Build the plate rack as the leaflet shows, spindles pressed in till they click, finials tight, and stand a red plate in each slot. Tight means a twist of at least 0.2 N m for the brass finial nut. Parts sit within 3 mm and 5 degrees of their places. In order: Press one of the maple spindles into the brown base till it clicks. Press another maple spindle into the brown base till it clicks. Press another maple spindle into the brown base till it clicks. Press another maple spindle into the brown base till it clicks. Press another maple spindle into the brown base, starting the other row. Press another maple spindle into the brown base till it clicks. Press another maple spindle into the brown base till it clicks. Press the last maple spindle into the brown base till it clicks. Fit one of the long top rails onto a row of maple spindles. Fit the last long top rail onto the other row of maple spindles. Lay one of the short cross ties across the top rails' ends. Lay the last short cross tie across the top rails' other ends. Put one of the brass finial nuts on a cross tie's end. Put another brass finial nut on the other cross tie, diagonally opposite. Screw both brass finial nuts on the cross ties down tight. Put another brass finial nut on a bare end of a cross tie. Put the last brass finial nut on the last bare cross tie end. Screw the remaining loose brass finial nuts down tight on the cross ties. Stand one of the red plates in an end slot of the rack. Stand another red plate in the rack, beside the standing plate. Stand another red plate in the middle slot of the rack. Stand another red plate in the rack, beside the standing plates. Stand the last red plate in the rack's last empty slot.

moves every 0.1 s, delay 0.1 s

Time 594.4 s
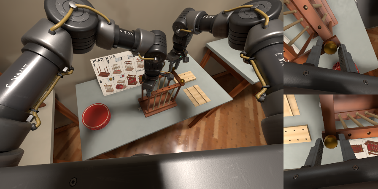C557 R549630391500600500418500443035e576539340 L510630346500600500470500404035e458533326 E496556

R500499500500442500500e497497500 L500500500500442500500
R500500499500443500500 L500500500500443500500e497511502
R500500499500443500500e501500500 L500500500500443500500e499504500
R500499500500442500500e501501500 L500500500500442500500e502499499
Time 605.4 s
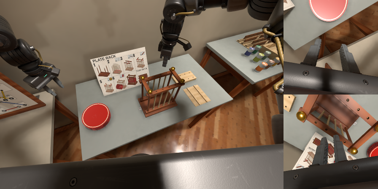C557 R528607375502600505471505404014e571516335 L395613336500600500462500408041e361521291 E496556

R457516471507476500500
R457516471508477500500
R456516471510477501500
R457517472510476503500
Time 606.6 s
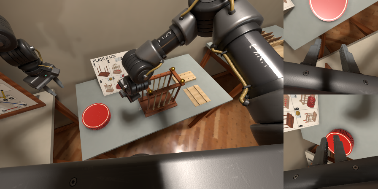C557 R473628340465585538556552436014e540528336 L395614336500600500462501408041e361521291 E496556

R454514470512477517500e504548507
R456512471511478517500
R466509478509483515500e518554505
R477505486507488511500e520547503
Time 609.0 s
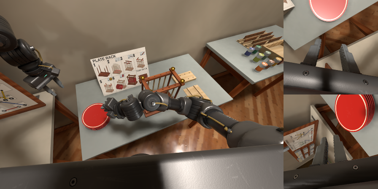C557 R448635323426559531554581477014e561617311 L395614336500600500462501408041e361521291 E496556

Re483531455
R500500501e484524462
R500500500e490513478
hold
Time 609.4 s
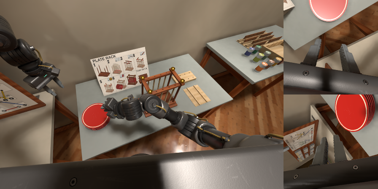C557 R448635324426559531554581477014e555630294 L395613336500600500462501408041e361521291 E496556

hold
R500509501
R500520501
R500534500500501500500
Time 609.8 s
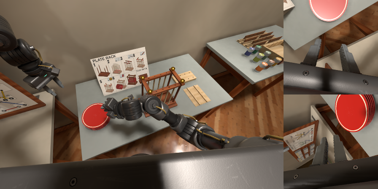C557 R448636324426559531554581477014e555631292 L395613336500600500462500408041e361521291 E496556

R500541500
R501542500
R501537500
R501530500
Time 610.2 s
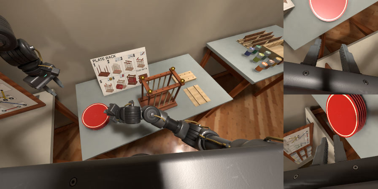C557 R448651324426559532554580476014e560634287 L395613336500600500462501408041e361521291 E496556

R500527500
R500532500
R500538500
R500534500501500501500
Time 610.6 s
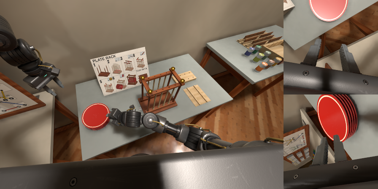C557 R448664324426559532554581476014e562636283 L395613336500600500462501408041e361521291 E496556

R500523500
R500512500
hold
R500500499
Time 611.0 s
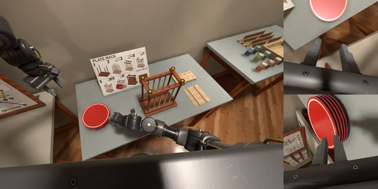C557 R448674324425558532554581477014e562636281 L395613336500600500462501408041e361521291 E496556

hold
hold
R494507502
R488516504500500501500
R483521505501500502500
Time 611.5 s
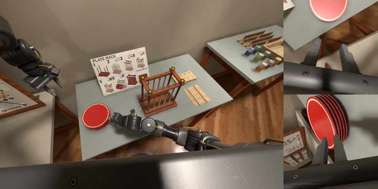C557 R447676324425558532553581477014e561636281 L395613336500600500462501408041e361521291 E496556

R482521505
R485515505
R490509504500500500487
R495504502
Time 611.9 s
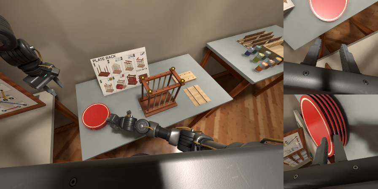C557 R440684326424557533552582478014e553636281 L395613336500600500462501408041e361521291 E496556

hold
hold
R501499500
R507498497
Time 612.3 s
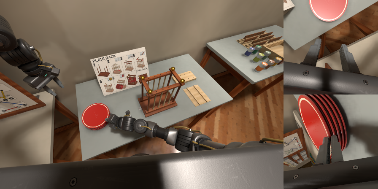C557 R438685327424556533552583478005e551635282 L395613336500600500462501408041e361521291 E496556

R514498494
R518498492
R517497493500500501517
R511498496
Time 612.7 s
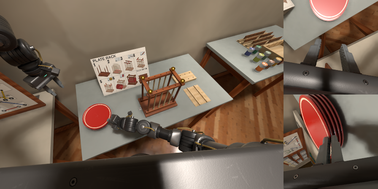C557 R443684325424556533552583478005e556636280 L395613336500600500462501408041e361521291 E496556

hold
hold
R499500500
hold
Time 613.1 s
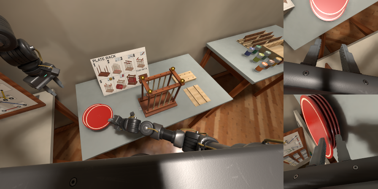C557 R446683324424556533551583478022e559637279 L395613336500600500462501408041e361521291 E496556

hold
R498499501502500505500
R495499502505500510500
R490500504507500517500
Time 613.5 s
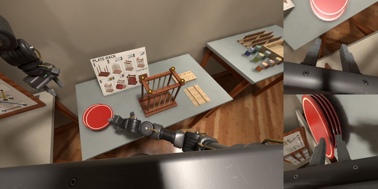C557 R445683324422552534548585479022e559637279 L395613336500600500462501408041e361521291 E496556

R488499505509500521500
R491499504508500518500
R494499502506500513478
R497499501503501507500
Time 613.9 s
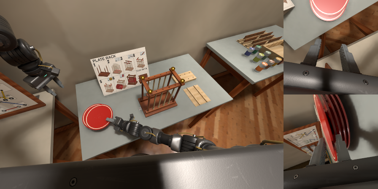C557 R441683326412527538525596489022e556638276 L395613336500600500462501408041e361521291 E496556

R499500501
hold
hold
hold
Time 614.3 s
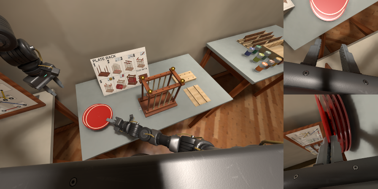C557 R440683326411524539522597490004e554638275 L395613336500600500462500408041e361521291 E496556

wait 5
R500498500
hold
hold
hold
R505488498
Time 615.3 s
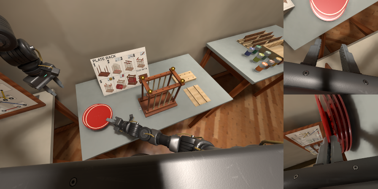C557 R440683326411524539522597490004e554638275 L395613336500600500462501408041e361521291 E496556

R511477495500500502500
R521467490497502506500
R530462485492506511500
R536468481486510516500
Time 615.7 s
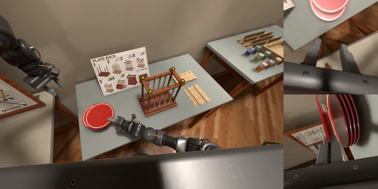C557 R446673324411522540518597486004e562639273 L395614336500600500462500408041e361521291 E496556

R539478479482512521500
R539487479480513523500
R540490479479514523500
R540491479479514523500
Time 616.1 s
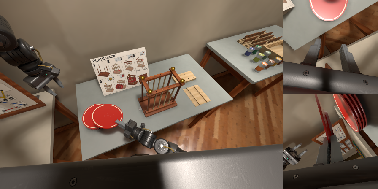C557 R462665316415510551487591460004e575642256 L395613336500600500462500408041e361521291 E496556

R540491479479514523500
R540492479479514523500
R539492479479514522500
R539493479479514522500
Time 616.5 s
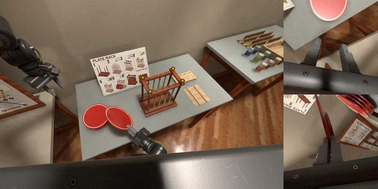C557 R478662307425503566452566442004e582640233 L395613336500600500462500408041e361521291 E496556

R540493479479514523500
R544493480480514523500
R548494482480514522500
R552495488482512520500
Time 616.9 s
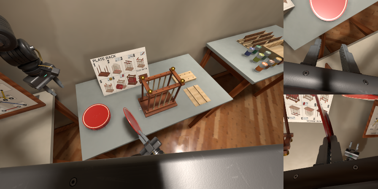C557 R496659299438505579425528440004e588634213 L395613336500600500462500408041e361521291 E496556

R556497495485510516500
R557499504491507511500
R557500512495504507500
R555501518
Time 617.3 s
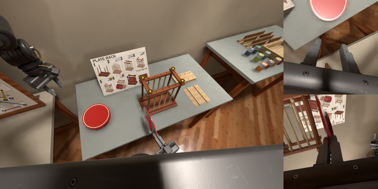C557 R518658298447510584415501447004e598625203 L395613336500600500462501408041e361521291 E496556

R554501520500501501500
R554502521
R554502521
R553502521
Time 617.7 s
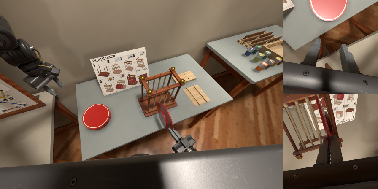C557 R541659306448510585415499448004e613619207 L395613336500600500462500408041e361521291 E496556

R553501521
R553501521
R550502519
R539501515
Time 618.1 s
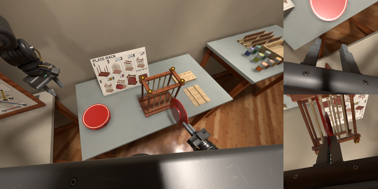C557 R562660315448510585415499448004e626612214 L395613336500600500462500408041e361521291 E496556

R527500510
R513499505
R504499502
hold
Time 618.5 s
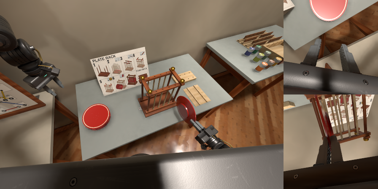C557 R572660318448510585415499448004e630608217 L395613336500600500462500408041e361521291 E496556

R500499500502500501500
R500499500
hold
hold
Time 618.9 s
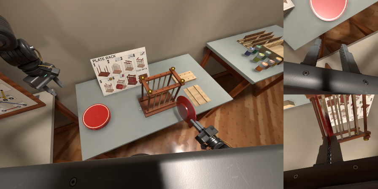C557 R572660319448509585415499448004e630609217 L395613336500600500462500408041e361521291 E496556

R496500509
R492501519502500501500
R488500531
R485500536
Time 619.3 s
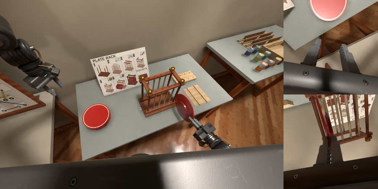C557 R570661324448508585415499448004e629611220 L395613336500600500462501408041e361521291 E496556

R484499539
R485499538
R486498537
R485499535
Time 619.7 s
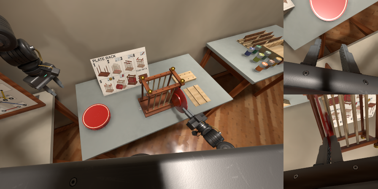C557 R564661340448508585415499448004e624619230 L395613336500600500462500408041e361521291 E496556

R485500535
R487501533
R489503525
R492506518
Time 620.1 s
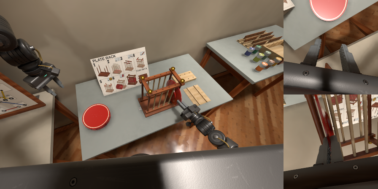C557 R558662353448508585415499448004e618625241 L395613336500600500462500408041e361521291 E496556

R493508514
R494507512
R496506507
R499504502
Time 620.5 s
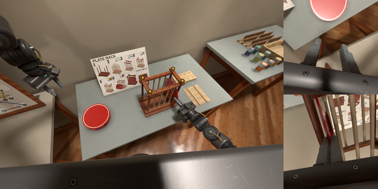C557 R555665359448508585415499448004e614628248 L395613336500600500462500408041e361521291 E496556

R500502499
hold
hold
hold
R500502499498500500510
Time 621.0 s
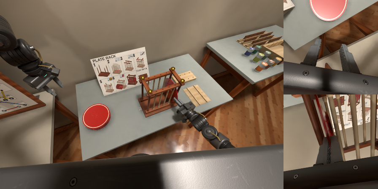C557 R555666360448507585414499448004e612629248 L395613336500600500462501408041e361521291 E496556

R500502499498500500509
hold
hold
R501500499e503498501
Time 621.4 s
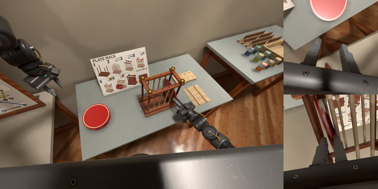C557 R555666359448508585414498448013e613629248 L395613336500600500462500408041e361521291 E496556

R504500490e507496494
R508499479
R510500466501500499500
R506499461502499498500
